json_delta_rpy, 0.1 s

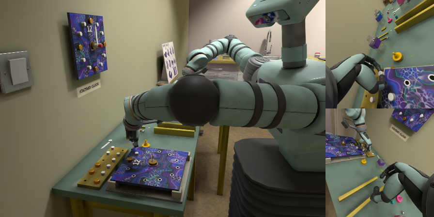R 417 -209 138, -7 25 -97, 96 29 0, 16, tips 13 19 90, 14 60 91, 5 36 62. L 576 13 39, 1 0 -100, -53 85 0, 2, tips 15 -27 90, 17 -48 92, 6 -36 57. Base. Camera 399 702 430, 9 -94 -34, -100 -10 -1

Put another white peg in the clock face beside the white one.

{"left": {"position": {"x": -15.7, "y": 5.8, "z": 3.4}, "grip": 0.00, "thumb": {"thumb_x": 0.2, "thumb_y": -1.1, "thumb_z": 0.3}, "index": {"index_x": -0.7, "index_y": 0.3, "index_z": -1.3}}}
